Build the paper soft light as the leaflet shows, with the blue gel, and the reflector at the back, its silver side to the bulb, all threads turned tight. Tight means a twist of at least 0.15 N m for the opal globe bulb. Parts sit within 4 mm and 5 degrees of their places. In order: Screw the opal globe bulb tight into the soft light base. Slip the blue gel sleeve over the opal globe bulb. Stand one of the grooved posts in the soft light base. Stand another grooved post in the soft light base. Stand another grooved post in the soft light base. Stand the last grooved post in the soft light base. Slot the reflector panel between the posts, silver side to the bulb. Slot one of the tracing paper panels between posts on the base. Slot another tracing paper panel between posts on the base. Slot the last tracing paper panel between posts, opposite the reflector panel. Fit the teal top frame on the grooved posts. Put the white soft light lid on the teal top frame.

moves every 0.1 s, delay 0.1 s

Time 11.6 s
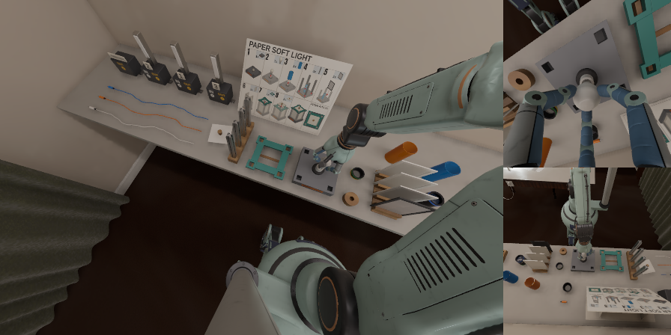C569 R569651311500600500482500598035t500474646i522512646m478512646e559517260

R500501500500553500500
R500500500501552500500
R500500500501552500500
R500500500500553500500
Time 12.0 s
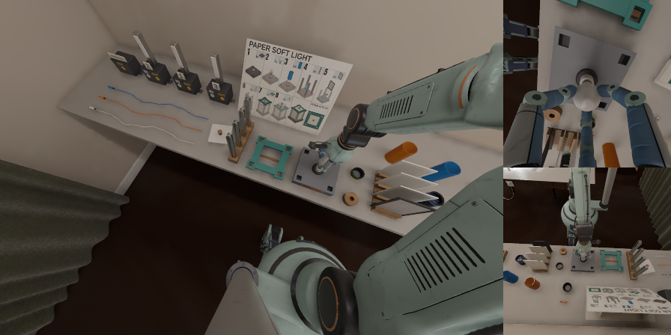C569 R569651310500600500566500575035t500474646i522513646m478512646e559517260

R500500500500553500500
R499501500501553500500
R499501500501552500500
R500501500501553500500
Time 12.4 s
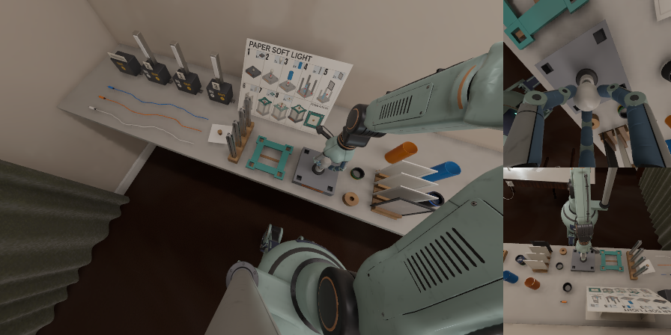C569 R569651310500600500600500506035t500474646i522513646m478512646e559517260

R500501500500553500500i484491492
R499501500500553500500
R499501500501552500500
R499501500501552500500
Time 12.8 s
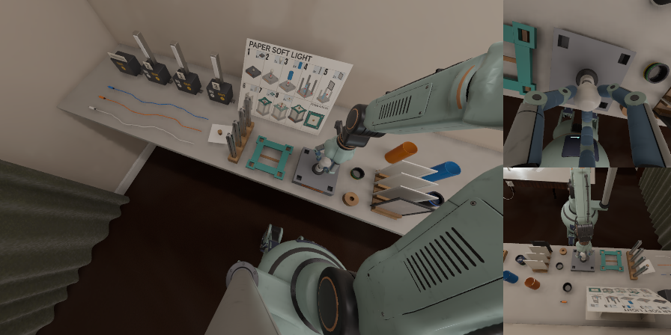C569 R569652310500600500574499432035t500475646i522513646m478513646e559517260

R500501500500549500500
R500501500500537500500
R499500500500524500500
R500500500500511500500
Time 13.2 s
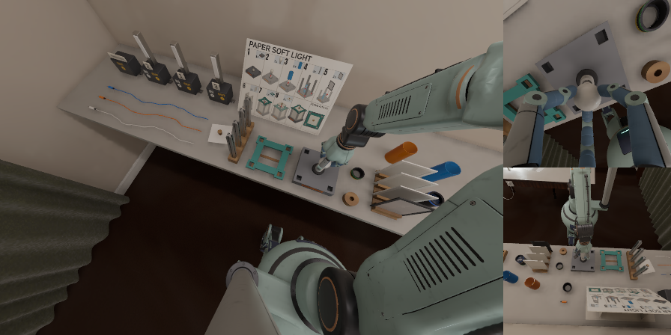C569 R569652310500600500519500402035t500475646i523513646m479513646e559517260

hold
hold
R500501500500497500500t500508497i488494495m510494496
R500501500500491500500t500502499i497499499m502498499
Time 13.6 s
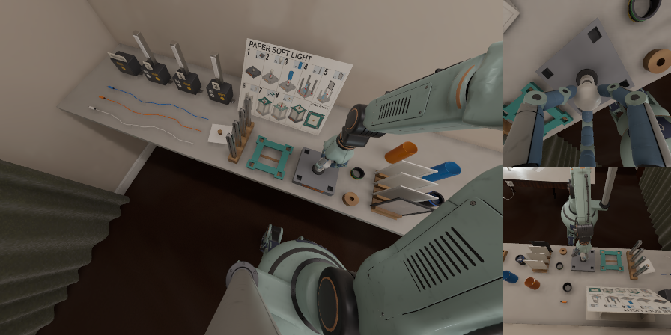C569 R569652310500600500504500400035t500475646i523513646m479513646e559517260

R500500500500474500500t500498500i501500500m499501500
R500500500500455500500t500496500i503501500m497502500
R500501500500446500500t500495500i505502500m495504500
R500501500500445500500t500495500i505502500m495504500
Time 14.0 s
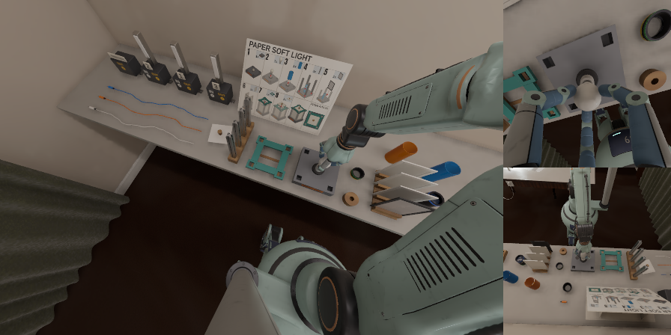C569 R569652310500600500541500409039t500472646i524514647m477513646e559517260

R500500500500445500500t500497500i503502500m496502500
R500500500500445500500
R500500500500445499500
R500500500499445499500
